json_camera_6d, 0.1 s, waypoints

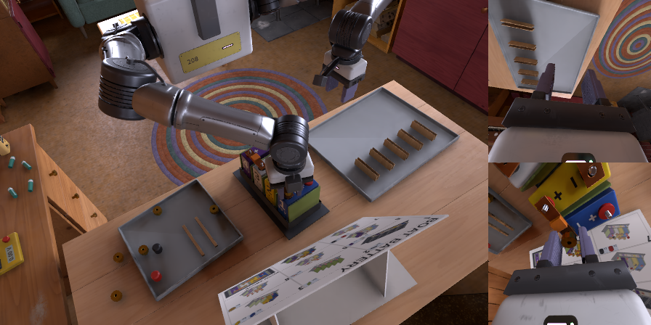R 104 61 763, 10 60 79, 98 -20 3, 30. L 254 -192 863, 10 61 79, -56 -62 55, 47. Base. Camera 799, -10 -61 -79
{"right": {"position": [0.104, 0.061, 0.763], "rotation": [-0.173, -0.772, 0.612, 0.980, -0.196, 0.030], "gripper": 0.030}, "left": {"position": [0.254, -0.192, 0.863], "rotation": [-0.823, 0.494, -0.280, -0.559, -0.623, 0.547], "gripper": 0.047}, "base": [0.000, 0.000, 0.000]}

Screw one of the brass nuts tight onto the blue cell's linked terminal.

{"right": {"position": [0.103, 0.061, 0.763], "rotation": [-0.880, -0.320, 0.352, 0.465, -0.729, 0.502], "gripper": 0.030}, "left": {"position": [0.254, -0.192, 0.864], "rotation": [-0.824, 0.492, -0.282, -0.559, -0.622, 0.548], "gripper": 0.047}, "base": [0.000, 0.000, 0.000]}
